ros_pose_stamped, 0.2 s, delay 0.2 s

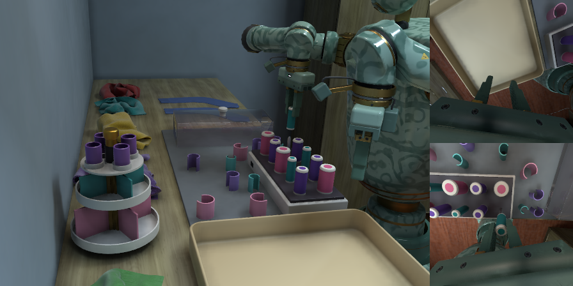R 355 -90 969, 1 0 -100, 20 -98 0, 22. L 464 413 1021, 1 1 -100, -63 -77 -1, 37. Base. Camera 908 1020 1331, -26 -90 -36, -96 26 4
right_pose: {position: {x: 0.3553, y: -0.0904, z: 0.9687}, orientation: {x: -0.995, y: -0.102, z: -0.004, w: 0.001}}
right_gripper: {position: 0.0219}
left_pose: {position: {x: 0.4640, y: 0.4133, z: 1.0215}, orientation: {x: -0.942, y: 0.337, z: -0.002, w: 0.003}}
left_gripper: {position: 0.0371}
base: {forward: 0.0000, left: 0.0000, turn_left: 0.000}

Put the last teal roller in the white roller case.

right_pose: {position: {x: 0.3562, y: -0.0892, z: 0.9618}, orientation: {x: -0.995, y: -0.102, z: -0.003, w: 0.002}}
right_gripper: {position: 0.0140}
left_pose: {position: {x: 0.4641, y: 0.4130, z: 1.0215}, orientation: {x: -0.942, y: 0.337, z: -0.002, w: 0.003}}
base: {forward: 0.0001, left: 0.0002, turn_left: 0.001}
